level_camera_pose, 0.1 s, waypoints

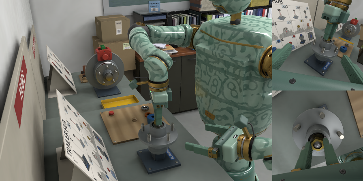R 60 495 819, -1 100 -1, -8 1 100, 25. L 172 461 657, -75 18 64, 65 0 76, 110. Base. Camera 664, -1 42 91, 100 4 0
R515624455499600499492501600025 L543615414425518564565500576110 B500500500

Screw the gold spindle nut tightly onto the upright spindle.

R515624455500600499562501578000 B499500500
